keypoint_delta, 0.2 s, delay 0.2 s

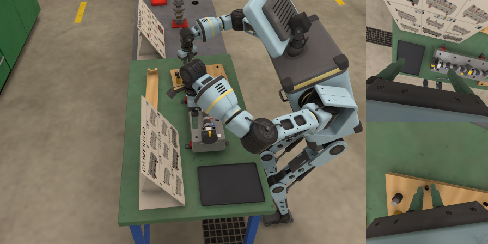R -16 1186 1599, 0 100 1, 83 0 55, 20. L 9 890 889, 0 100 0, -7 0 100, 110. Base. Camera 1229, -3 72 69, 100 4 0

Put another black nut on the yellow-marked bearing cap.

R500509500500499500500499500 L500500500 B500500500
